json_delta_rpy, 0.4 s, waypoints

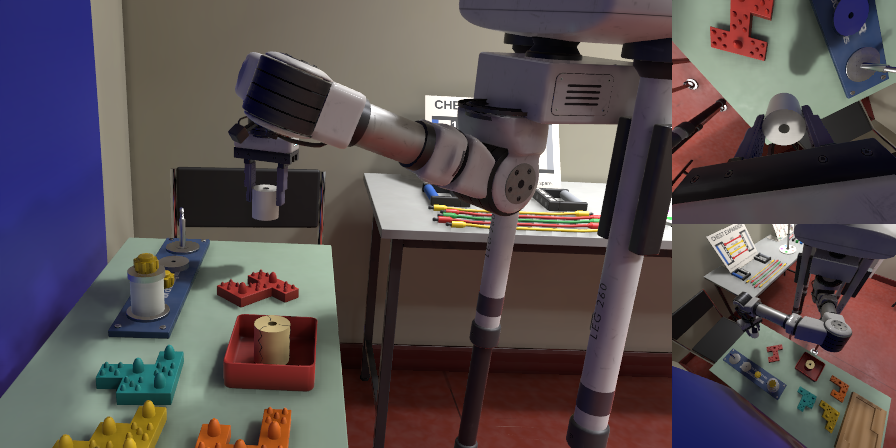R 540 -298 139, 0 -1 -100, 85 -52 0, 49. Base. Camera 723 830 477, -26 -91 -32, -96 26 5

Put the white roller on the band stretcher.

{"arm": {"position": {"x": 147.8, "y": -70.5, "z": 8.9}, "rotation": {"roll": 0.3, "pitch": 0.0, "yaw": 22.0}, "grip": 0.35}, "base": {"forward": 0.0, "left": 0.1, "turn_left": 0.0}}
